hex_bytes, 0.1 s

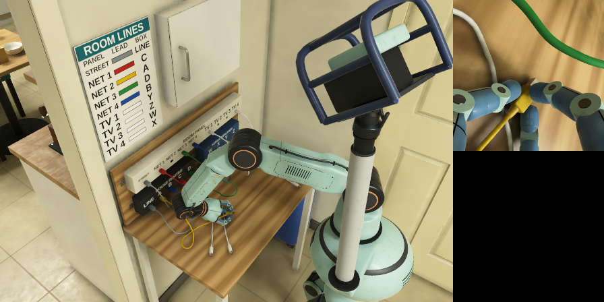R -1 1181 1020, 63 64 44, 75 -34 -57, 13, tips 0 -17 147, 9 5 147, -15 10 146. Base. Camera 1200, 0 64 76, 100 1 0

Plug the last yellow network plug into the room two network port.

800800800800800800EC28008008007F17F6801800800800800800800
